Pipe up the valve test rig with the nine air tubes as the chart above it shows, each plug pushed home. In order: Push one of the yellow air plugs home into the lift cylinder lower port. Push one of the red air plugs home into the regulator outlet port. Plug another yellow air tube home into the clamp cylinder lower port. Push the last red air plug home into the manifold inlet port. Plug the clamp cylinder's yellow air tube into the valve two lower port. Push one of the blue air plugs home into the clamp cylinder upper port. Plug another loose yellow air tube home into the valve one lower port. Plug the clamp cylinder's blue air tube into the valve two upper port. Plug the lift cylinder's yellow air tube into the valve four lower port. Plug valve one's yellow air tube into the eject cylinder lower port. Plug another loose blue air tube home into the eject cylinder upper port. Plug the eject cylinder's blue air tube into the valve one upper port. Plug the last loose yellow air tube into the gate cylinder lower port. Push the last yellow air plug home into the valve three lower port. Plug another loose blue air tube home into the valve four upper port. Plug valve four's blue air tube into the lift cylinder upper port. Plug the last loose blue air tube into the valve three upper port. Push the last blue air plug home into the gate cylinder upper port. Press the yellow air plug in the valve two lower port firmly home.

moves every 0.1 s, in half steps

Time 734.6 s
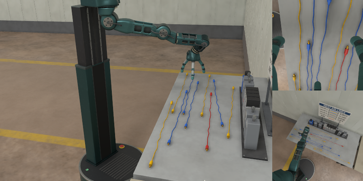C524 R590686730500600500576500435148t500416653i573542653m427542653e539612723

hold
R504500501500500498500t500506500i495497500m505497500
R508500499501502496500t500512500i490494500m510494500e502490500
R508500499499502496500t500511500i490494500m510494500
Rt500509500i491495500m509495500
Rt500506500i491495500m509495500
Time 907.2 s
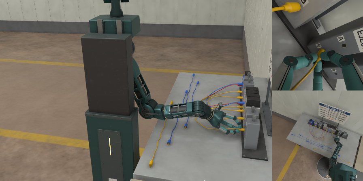C524 R623709585588541474495454411007t500491651i513508652m491505651e511688608

hold
hold
R498500500i475485482
R500500500t500512493i482489488m516491489
Rt500498498i496497496m501500497
R498498500t500488501i506503500m490506501
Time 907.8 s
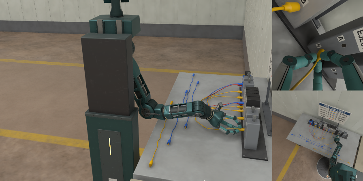C524 R623709585588541474495454411009t500489651i514508652m490506651e510688608

R492494503t500486501i507504500m488507501
R483490506t500488502i508505501m488507502
R471480508t500495501i504502501m495503501
R460472511500504500500t500499500
R455462518502516502500t500501500
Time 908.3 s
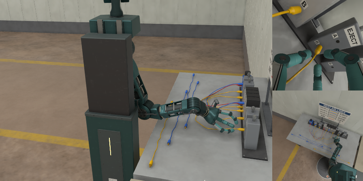C524 R616704586587541472493454411032t500476653i521512653m479512652e506690609

R452456526502528502500
R456456529502536502500
R460460531501538504500
R461462535501538504500
R457466539501538504500
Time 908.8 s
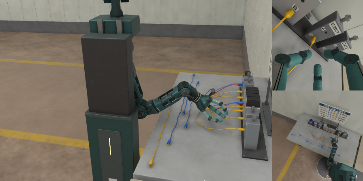C524 R604694594572545447467455417031t500477653i521512653m479512652e499692617

R452470542504538502500
R447474548504538502500
R445478553504538502500
R442484557504538502500
R440494557504538502500
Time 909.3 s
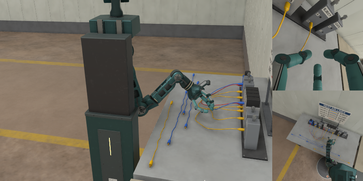C524 R591688605553548430445456429031t500477653i521512653m479512652e498692624

R440502557504538502500
R442512555504538502500
R447518554504538502500
R451526548506538503500
R456532543506536503500
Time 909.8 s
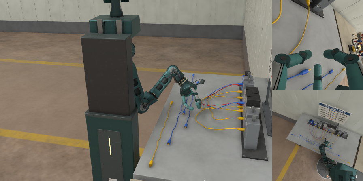C524 R574693620523552418423457452031t500477653i521512653m479512652e499692631

R461536537504536501500
R466540532504538501500
R471544522506538501500
R478544513506536501500
R487536504504526501500
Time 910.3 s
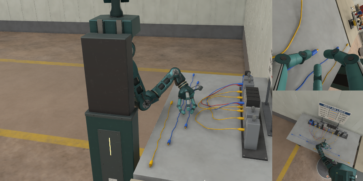C524 R565703626495555417412458477031t500477653i521512653m479512652e502690636

R492524499502516500500
R496512498
R500504500502502500500
hold
R500500500
R500500498
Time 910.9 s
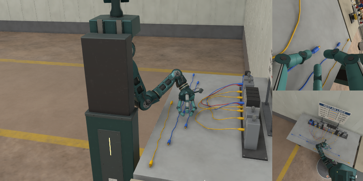C524 R565706626491556418411458481031t500477653i521512653m479512652e503690636

R498502486
R493506473
R489512458500502500500
R486518450
R490528456500502500500
